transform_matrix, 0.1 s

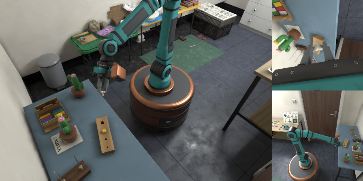R 674 -33 128, 56 20 -80, -82 27 -50, 29. Base. Camera 1120 506 836, -56 -40 -72, -58 81 0
matrix: -0.115 -0.820 0.560 0.674 -0.941 0.271 0.202 -0.033 -0.318 -0.504 -0.803 0.128; gripper: 0.029
base: 0.000 0.000 0.000

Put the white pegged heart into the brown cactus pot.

matrix: -0.352 -0.653 0.671 0.641 -0.765 0.614 0.196 -0.095 -0.540 -0.444 -0.715 0.120; gripper: 0.000
